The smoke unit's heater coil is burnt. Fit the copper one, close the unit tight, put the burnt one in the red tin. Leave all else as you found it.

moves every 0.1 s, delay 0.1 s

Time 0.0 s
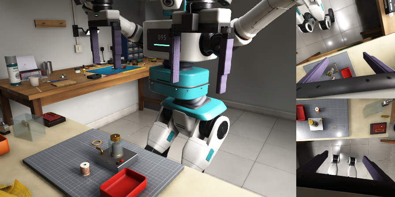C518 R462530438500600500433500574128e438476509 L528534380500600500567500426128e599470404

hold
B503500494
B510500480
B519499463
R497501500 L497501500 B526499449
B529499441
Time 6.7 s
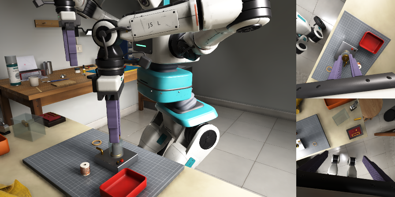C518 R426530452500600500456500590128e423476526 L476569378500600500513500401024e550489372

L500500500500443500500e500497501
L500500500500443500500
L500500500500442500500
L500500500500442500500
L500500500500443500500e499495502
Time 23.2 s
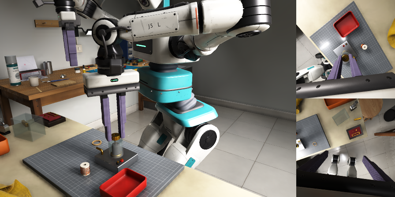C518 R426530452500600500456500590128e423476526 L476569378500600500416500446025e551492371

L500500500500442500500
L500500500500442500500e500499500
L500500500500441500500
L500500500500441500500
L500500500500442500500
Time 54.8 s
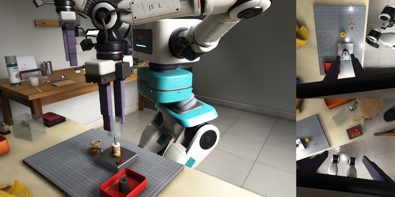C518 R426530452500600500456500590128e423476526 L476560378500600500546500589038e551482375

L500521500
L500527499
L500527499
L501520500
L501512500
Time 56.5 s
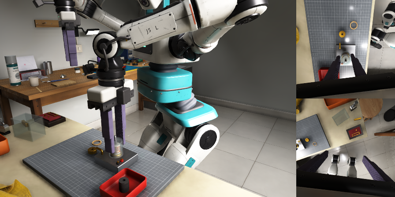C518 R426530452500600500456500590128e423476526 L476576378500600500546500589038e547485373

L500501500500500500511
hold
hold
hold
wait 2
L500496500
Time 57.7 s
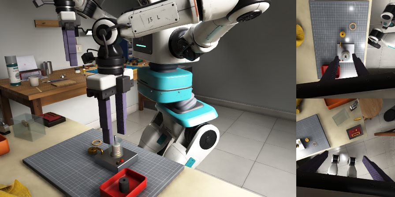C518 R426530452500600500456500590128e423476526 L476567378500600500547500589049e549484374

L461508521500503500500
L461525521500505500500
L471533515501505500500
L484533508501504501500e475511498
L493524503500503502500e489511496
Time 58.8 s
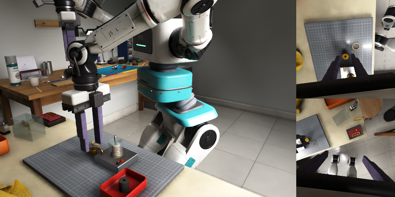C518 R426530452500600500456500590128e423475526 L457581388500600500555500584042e524480376

L499512499
L500508499
L500504500
hold
hold
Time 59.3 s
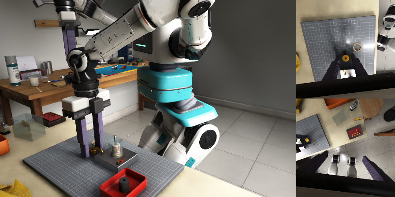C518 R426530452500600500456500590128e423475526 L457585388500600500555500584042e522481376

L500500500500500500460
L500500500500500500460
L500500500500500500460
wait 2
L500500500500500500474
L500498500
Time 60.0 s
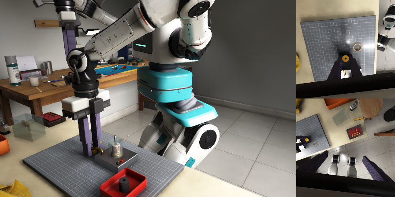C518 R426530452500600500456500590128e423475526 L457585388500600500555500584025e522481376

L501487500500499500500
L501474500500498500500
L503460499500497500500
L506451497500495500500
L514450493500494499500
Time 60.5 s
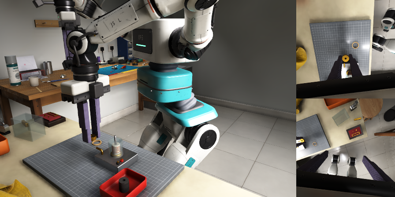C518 R426530452500600500456500590128e423475526 L458572387499600500551500586025e526477376

L522457489500494499500
L532480483500495499500e539509495
L538504480500495499500
L530518484500496499500
L518521491500498499500
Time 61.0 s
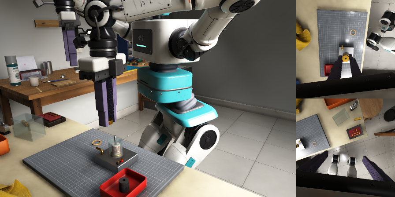C518 R426530452500600500456500590128e423476526 L473560380499600500542500591025e546479375

L508515496
hold
hold
hold
L500502500500499500500
L500503500
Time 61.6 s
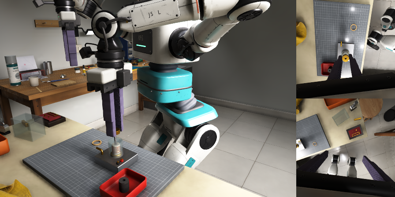C518 R426530452500600500456500590128e423476526 L477565378500600500541500591025e550483374

L500504500
L500506500
L500507500
L500506500
L500504500
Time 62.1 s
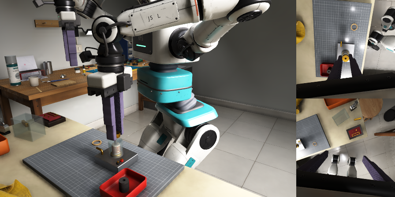C518 R426530452500600500456500590128e423476526 L477568378500600500540500591025e550484374

hold
hold
L500501500500525500500
L500501500500549500500
L500501500500557501500
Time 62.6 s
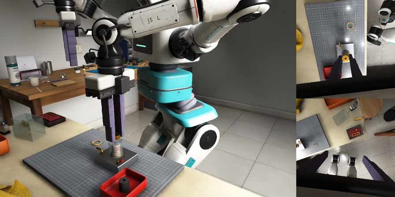C518 R426530452500600500456500590128e423476526 L476568378500600500563500578025e549484373

L500501500500558501500
L500501500500558500500e501508497
L500501500500557500500
L500501500500557500500
L500501501500557500500
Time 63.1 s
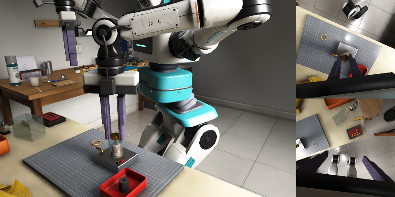C518 R426530452500600500456500590128e423476526 L476569378500600500598500479025e550488372

L500501500500557500500
L501501500500557500500
L501501500500557500500e502507498
L501501500500558500500
L501501500500558500500
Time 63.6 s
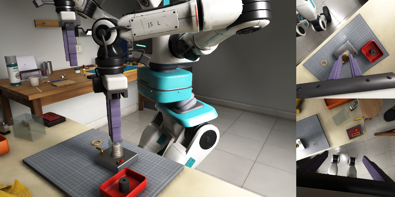C518 R426530452500600500456500590128e423476526 L476569378500600500526500403025e550490371

L501501500500557500500
L501501500500557500500
L501501500500557500500e501507498
L501501500500557500500
L501501500500557500500
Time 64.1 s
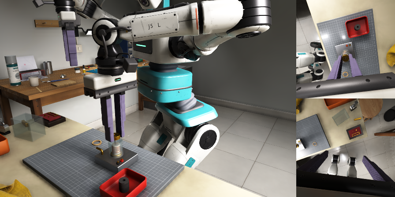C518 R426530452500600500456500590128e423475526 L476569378500600500425500433025e551493371

L501501500500558500500
L500501500500558500500
L500501499500557500500
L500501499500557500500e501505499
L500501499500557500500
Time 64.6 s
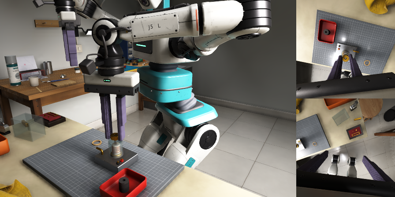C518 R426530452500600500456500590128e423475526 L476569378500600500407500537025e551493371

L500501500500557500500
L500501500500557501500
L500501500500554500510
L500501500500534500500
L500501500500512500500
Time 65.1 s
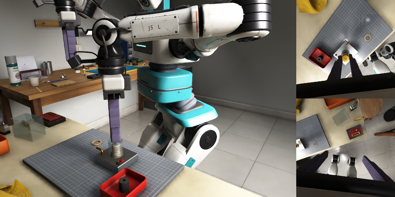C518 R426530452500600500456500590128e423476526 L477569378500600500484500599025e551495370

hold
hold
hold
hold
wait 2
L500500500500475500500e501503499
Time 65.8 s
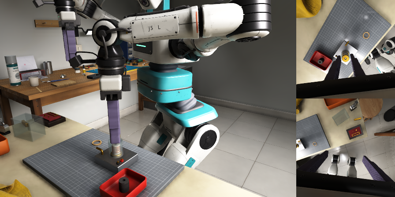C518 R426530452500600500456500590128e423476526 L477569378500600500488500599035e551495370

L500500500500450500500
L500500500500442500500
L499499500500442500500
L500499500500442500500
L500500500500442500500e501500500
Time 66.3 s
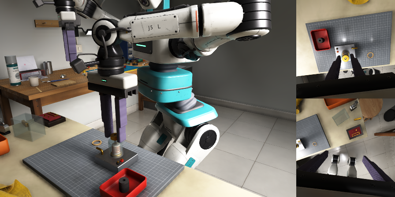C518 R426530452500600500456500590128e423475526 L476569378500600500413500549035e551494370

L500500500500442500500
L500500500500441500500
L500499500500441500500
L500500500500442500500
L500500500500442500500e499500500
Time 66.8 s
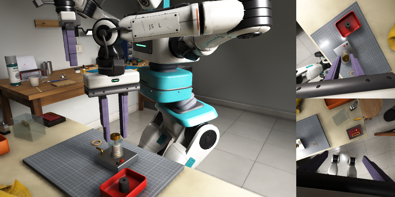C518 R426530452500600500456500590128e423475526 L476569378500600500418500442035e551493371

L500500500500442500500
L500500500500442500500
L500500500500441500500
L500500500500441500500
L500500500501442500500e499498501
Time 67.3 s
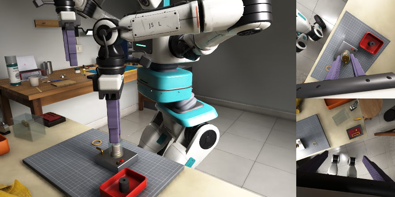C518 R426530452500600500456500590128e423475526 L476569378500600500517500401035e551491371

L500500500501442500500
L500500500500442500500
L500499500500442500500
L500499500500441500500e499497501
L500500500500441500500
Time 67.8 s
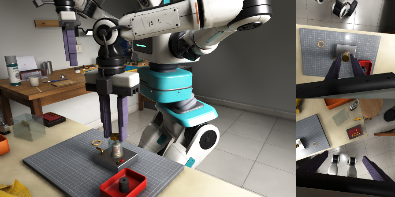C518 R426530452500600500456500590128e423476526 L476568378500600500596500472035e550488372

L500501500500446500465
L500500500501467500500
L500500500501489500500
L500500500
hold
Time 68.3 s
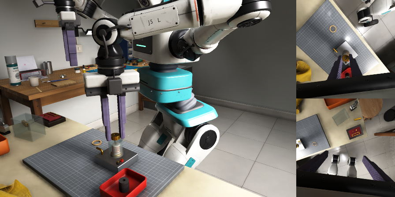C518 R426530452500600500456500590128e423476526 L476569378500600500594500535025e550487373

hold
L500500500500504500500
L500500500500525500500
L500500500500547500500
L500500500500556500500
L500500500500558500500e502508497
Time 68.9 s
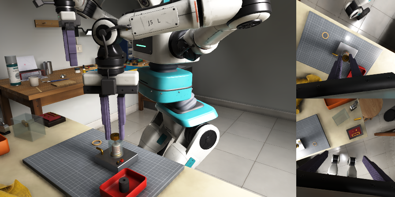C518 R426530452500600500456500590128e423476526 L476569378500600500599500487025e550488372

L500500500500559500500
L500500500500559500500
L500500500500558500500
L500500500500558500500
L501500500500558500500
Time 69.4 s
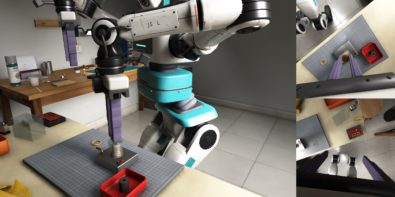C518 R426530452500600500456500590128e423475526 L476569378500600500531500405025e550490371

L501500500500558500500
L500500500500559500500e502507498
L500500500500559500500
L500500500500558500500
L500500500500558500500
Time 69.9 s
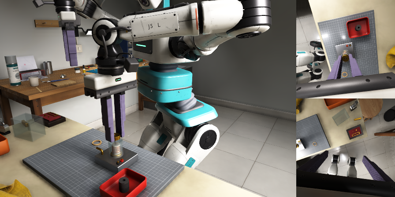C518 R426530452500600500456500590128e423475526 L476569378500600500428500431025e551493371

L500500500500558500500
L500500500500559500500
L500500500500559500500e501505499
L500500500500558500500
L500500500500558500500
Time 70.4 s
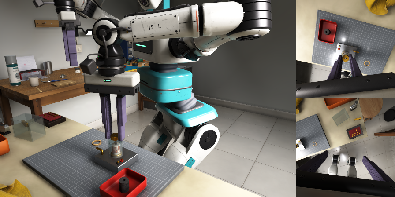C518 R426530452500600500456500590128e423476526 L476569378500600500406500535025e551494370

L500500500500558500500
L500500500500559500500
L500500500500555500510e500504499
L500500500500534500500
L500500500500512500500
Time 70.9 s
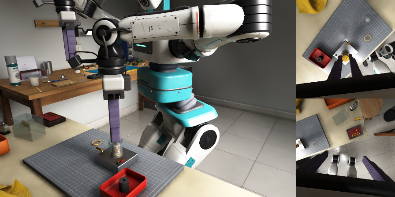C518 R426530452500600500456500590128e423476526 L476569378500600500484500599025e551495370

hold
hold
hold
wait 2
L500500500500475500500
L500500500500450500500
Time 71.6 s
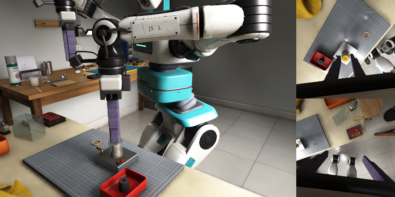C518 R426530452500600500456500590128e423476526 L476569378500600500489500599035e551495370

L500500500500443500500
L500500500500442500500e500500500
L500500500500441500500
L501501500500441500500
L500500500500442500500
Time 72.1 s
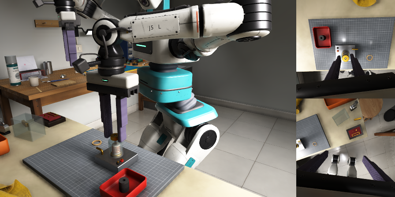C518 R426530452500600500456500590128e423476526 L476569378500600500408500540035e551494370

L500500500500442500500e499499500
L500500500500442500500
L500500500500442500500
L500500500500441500500
L500500500500441500500
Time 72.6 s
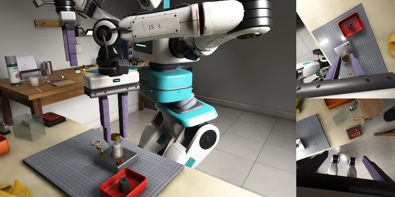C518 R426530452500600500456500590128e423475526 L477569378500600500424500435035e551493371

L500500500501442500500e500500500
L500499500500442500500
L500500500500442500500
L500500500500442500500
L500500500500441500500
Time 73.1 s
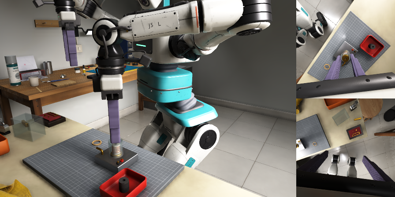C518 R426530452500600500456500590128e423475526 L476569378500600500527500404035e551491371

L500500500500441500500e500497501
L500500500501442500500
L500500500501442500500
L500500500500442500500e500496501
L500500500500446500465
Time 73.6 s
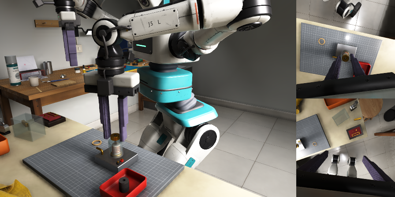C518 R426530452500600500456500590128e423476526 L476569378500600500598500483035e550488372

L500500500500466500500
hold
hold
hold
L500500500500500500500
L500500500500504500500
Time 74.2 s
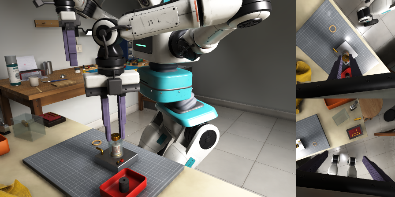C518 R426530452500600500456500590128e423475526 L476569378500600500594500534025e550487372

L500500500500525500500
L500500500500547500500
L500500500500556500500e501507498
L500500500500558500500
L500500500500559500500
